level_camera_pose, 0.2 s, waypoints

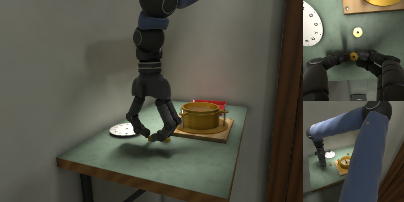R -6 243 581, 0 100 0, 84 0 -54, 14, tips 0 -20 159, 15 17 160, -15 17 160. Base. Camera 279, -1 23 97, 100 3 0
R499561395500600500584500446014t500500500i500500500m500500500 B500500500

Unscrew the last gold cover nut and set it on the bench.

R496565392500600501569500428000t500509495i500492496m500493496
